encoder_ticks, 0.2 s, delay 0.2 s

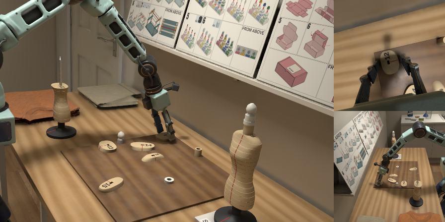R joints -17 55 -20 90 42 21 -31, 672 34 37, 34 1 -94, 3 -100 0, 71. Torso joints 394. Base. Camera -115 -1189 634, 51 79 -33, 85 -52 7
1856,2673,1824,3070,2523,2288,1696,71,394,0,0,2048

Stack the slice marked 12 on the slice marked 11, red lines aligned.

1860,2676,1829,3070,2525,2283,1692,71,394,0,0,2048
